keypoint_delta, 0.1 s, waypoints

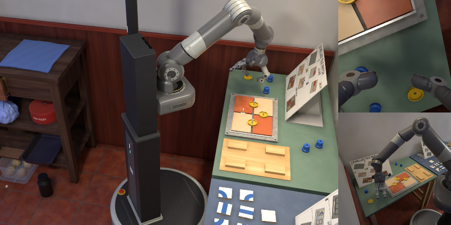R 476 1295 1923, -7 100 4, -80 -8 59, 50, tips 0 -38 159, 30 124 157, 0 35 161, -30 124 157. Base. Camera 1390, 0 63 78, 100 -1 0

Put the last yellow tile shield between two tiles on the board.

R502500556498500503505501497t500500500i500500500m500500500r500500500 B500500500
